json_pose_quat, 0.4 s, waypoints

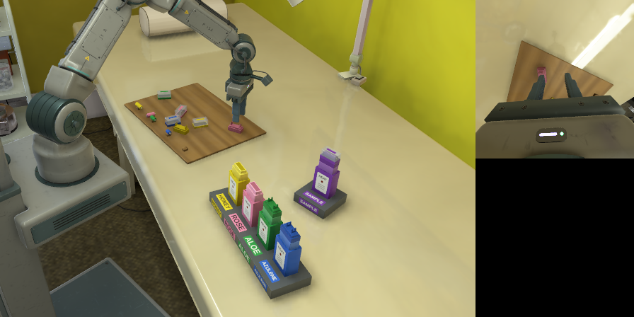R 588 -127 97, 0 0 -100, -93 -38 0, 40. Base. Camera -377 -1025 886, 59 55 -59, 70 -71 4
{"arm": {"position": [0.588, -0.127, 0.097], "rotation": [0.001, 0.830, -0.557, 0.000], "gripper": 0.040}, "base": [0.000, 0.000, 0.000]}

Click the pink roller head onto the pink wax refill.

{"arm": {"position": [0.616, -0.089, 0.064], "rotation": [-0.002, 0.812, -0.583, 0.000]}}
